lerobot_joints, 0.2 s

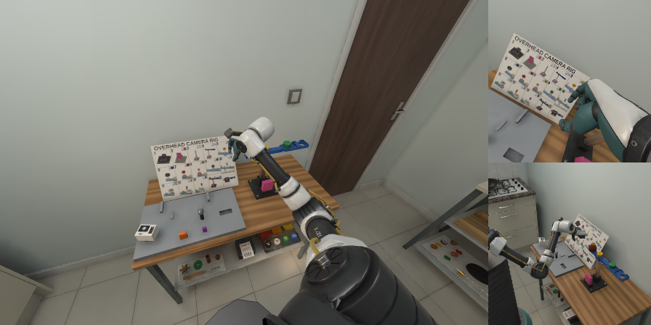R joints 27 44 109 37 -82 34, 547 -416 301, 22 16 -96, 93 -32 16, 25, tips 15 19 124, 15 75 125, 6 44 74, -10 40 66, -22 39 59. Torso joints 356. Base. Head -41 36. Camera 73 -63 710, 59 -53 -61, -66 -75 2
{"j1.pos": 27.2, "j2.pos": 44.2, "j3.pos": 108.8, "j4.pos": 37.0, "j5.pos": -82.4, "j6.pos": 34.0, "grip.pos": 26, "thumb_x.pos": 15.2, "thumb_y.pos": 19.0, "thumb_z.pos": 124.2, "index_x.pos": 15.3, "index_y.pos": 74.8, "index_z.pos": 125.4, "middle_x.pos": 6.3, "middle_y.pos": 43.5, "middle_z.pos": 74.2, "ring_x.pos": -9.7, "ring_y.pos": 40.2, "ring_z.pos": 66.2, "little_x.pos": -21.6, "little_y.pos": 39.1, "little_z.pos": 59.5, "t1.pos": 355.5, "forward.pos": 0.0, "left.pos": 0.0, "turn_left.pos": 0.0, "pan.pos": -41.1, "tilt.pos": 36.0}

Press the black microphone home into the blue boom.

{"j1.pos": 28.7, "j2.pos": 31.7, "j3.pos": 111.5, "j4.pos": 26.9, "j5.pos": -89.4, "j6.pos": 25.2, "grip.pos": 27, "thumb_x.pos": 15.3, "thumb_y.pos": 18.7, "thumb_z.pos": 124.7, "index_x.pos": 15.2, "index_y.pos": 75.0, "index_z.pos": 125.4, "middle_x.pos": 6.2, "middle_y.pos": 43.6, "middle_z.pos": 74.6, "ring_x.pos": -9.8, "ring_y.pos": 40.2, "ring_z.pos": 66.5, "little_x.pos": -20.9, "little_y.pos": 38.8, "little_z.pos": 58.6, "t1.pos": 355.5, "forward.pos": 0.1, "left.pos": -0.1, "turn_left.pos": 0.0, "pan.pos": -41.0, "tilt.pos": 36.1}
